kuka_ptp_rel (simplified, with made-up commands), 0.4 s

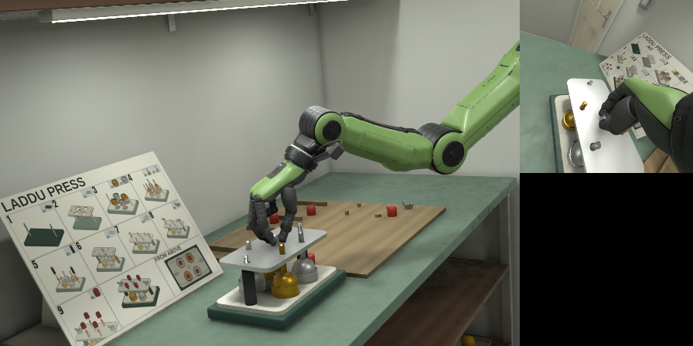R joints 51 11 62 -75 13, 731 -288 125, 5 0 -100, 94 -32 4, 6, tips 14 35 124, 23 54 125, 5 58 125, -11 43 56. Torso joints 729. Base. Camera 1438 792 521, -53 -83 -21, -83 55 -10

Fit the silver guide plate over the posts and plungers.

PTP_REL {A1 -0.32, A2 0.01, A3 -0.72, A4 1.02, A5 0.09}
GRIP(0.0)
